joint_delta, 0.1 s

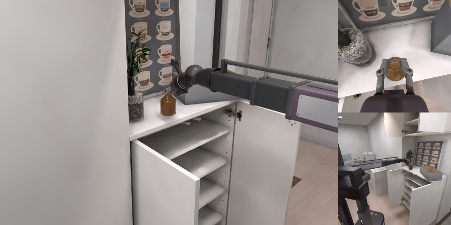R joints 47 102 144 -11 -33 13, 636 -669 110, 49 -69 -54, -81 -58 0, 27. Torso joints 842. Camera 634 598 483, 0 -94 -34, -100 0 1

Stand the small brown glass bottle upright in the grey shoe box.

R500500500501499499473 T529
